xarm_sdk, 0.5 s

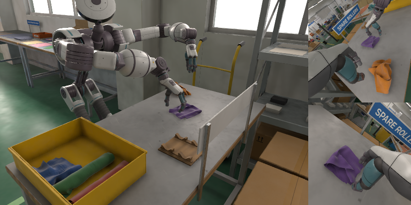R 751 28 900, -1 0 -100, 100 -3 -1, 81, tips 22 7 153, 30 109 155, 6 108 155. L 637 378 1023, -1 0 -100, -77 64 0, 30, tips 22 -33 153, 30 -83 154, 6 -83 154. Base. Camera 1386 -961 1465, -56 71 -42, 78 62 1
right.set_servo_cartesian([750.9, 28.0, 899.8, -179.7, 0.2, 88.2])
right.set_gripper_position(577)
right.move_thumb(21.5, 7.0, 153.5)
right.move_index(29.7, 108.6, 155.0)
right.move_middle(6.0, 107.8, 154.6)
left.set_servo_cartesian([636.6, 378.1, 1023.2, 179.8, -0.4, -129.7])
left.set_gripper_position(215)
left.move_thumb(21.7, -32.9, 153.0)
left.move_index(29.7, -83.4, 154.1)
left.move_middle(5.8, -83.5, 154.3)
base.move(0.0, 0.0, 0.0)

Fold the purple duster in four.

right.set_servo_cartesian([760.5, 34.9, 900.6, -180.0, 0.3, 80.8])
right.set_gripper_position(309)
right.move_thumb(21.5, 25.3, 153.5)
right.move_index(29.7, 87.7, 155.0)
right.move_middle(6.0, 86.1, 154.7)
left.set_gripper_position(214)
left.move_thumb(21.6, -32.5, 153.0)
left.move_middle(5.9, -84.2, 154.5)
base.move(0.1, 0.0, 0.0)
